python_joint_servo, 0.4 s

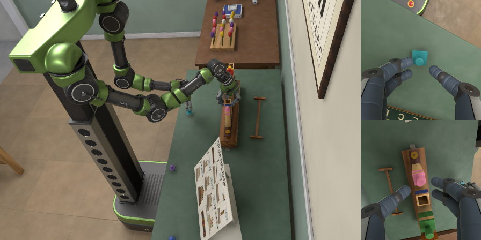R joints -37 34 73 -22 -81 -143, 592 122 309, -11 -1 -99, -99 5 11, 34, tips 0 -26 145, 12 25 147, -12 25 147. L joints 3 -15 96 -38 -94 -70, 327 301 74, 0 0 -100, -35 94 0, 26, tips 0 22 146, 12 -21 146, -12 -21 147. Torso joints 782. Base. Camera 695 -962 1481, -21 62 -76, 98 16 -14
right.servo_j([-0.643, 0.594, 1.278, -0.377, -1.412, -2.487])
right.gripper.move(0.034)
right.move_thumb(0.000, -0.026, 0.145)
right.move_index(0.012, 0.025, 0.147)
right.move_middle(-0.012, 0.025, 0.147)
left.servo_j([0.047, -0.262, 1.667, -0.662, -1.637, -1.227])
left.gripper.move(0.026)
left.move_thumb(0.000, 0.022, 0.146)
left.move_index(0.012, -0.021, 0.146)
left.move_middle(-0.012, -0.021, 0.147)
torso.move(0.782)
base.move(0.000, 0.000, 0.000)

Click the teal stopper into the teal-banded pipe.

right.servo_j([-0.582, 0.418, 1.577, -0.439, -1.590, -2.438])
right.gripper.move(0.026)
right.move_thumb(0.000, -0.022, 0.144)
right.move_index(0.012, 0.021, 0.146)
right.move_middle(-0.012, 0.021, 0.146)
left.servo_j([0.046, -0.233, 1.542, -0.657, -1.567, -1.161])
left.gripper.move(0.025)
left.move_thumb(0.000, 0.020, 0.146)
left.move_index(0.012, -0.019, 0.146)
left.move_middle(-0.012, -0.019, 0.147)
